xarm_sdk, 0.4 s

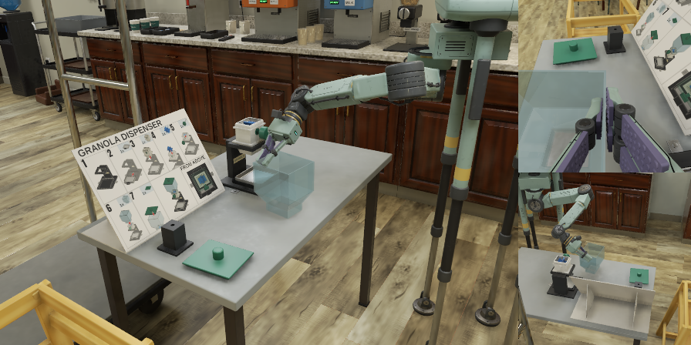R 689 328 148, 38 73 -57, 88 -47 -1, 3. Base. Camera 375 1539 686, 24 -88 -42, -97 -25 -4
arm.set_servo_cartesian([688.8, 328.0, 147.7, -179.0, -55.0, 61.3])
arm.set_gripper_position(19)
base.move(0.0, 0.0, 0.0)

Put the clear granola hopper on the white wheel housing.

arm.set_servo_cartesian([689.1, 328.0, 162.2, -179.1, -55.0, 61.3])
arm.set_gripper_position(0)
base.move(0.0, 0.1, 0.0)
